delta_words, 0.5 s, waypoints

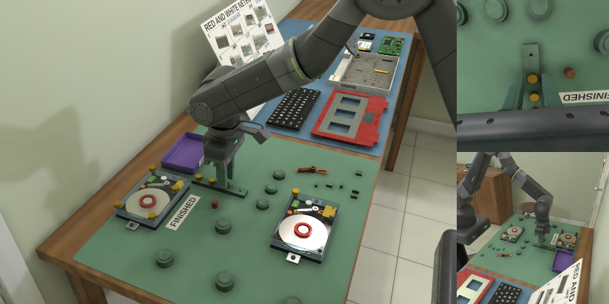R -16 580 692, 0 100 0, -40 0 -91, 25. Base. Camera 616, -1 59 81, 100 2 0

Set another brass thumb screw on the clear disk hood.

R right 1 down 11 tipaway 0 close 25 B500500500
